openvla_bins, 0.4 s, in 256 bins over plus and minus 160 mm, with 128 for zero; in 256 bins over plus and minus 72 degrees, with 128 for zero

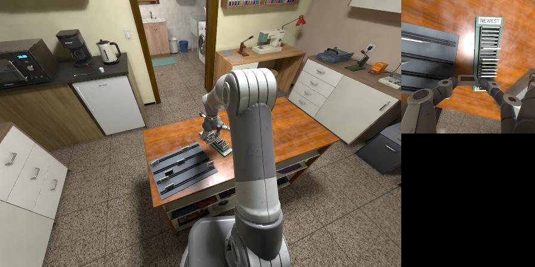R 69 27 936, 5 66 75, 80 -48 37, 45, tips 0 -35 176, 30 126 156, 0 34 179, -30 126 156. Camera 832, 0 -68 -73

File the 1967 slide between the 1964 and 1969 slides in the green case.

174 118 144 128 126 126 51 128 128 128 128 128 128 128 128 128 128 128 128
